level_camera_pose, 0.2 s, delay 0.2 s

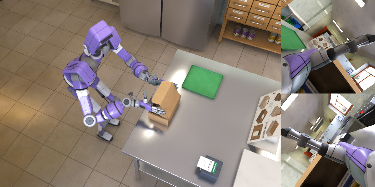R 81 1585 1029, 89 -1 46, 46 -5 -89, 96, tips 122 1 32, 25 141 100, 5 148 107, -14 141 102. L 117 1584 1099, 18 -1 -98, -98 5 -18, 96, tips 122 -2 32, 29 -147 92, 6 -152 104, -15 -146 96. Base. Camera 1753, -2 82 57, 100 3 0
R520896507589499546546495411096t500500500i500500500m500500500r500500500 L529896525518499402402505482096t500500500i500500500m500500500r500500500 B500500500

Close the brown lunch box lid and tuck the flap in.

R516902511588502548548501412096t500500501i505507491m499499500r490493507 L523902526516501401401499484096t500501500i499500501m497505505r498506507
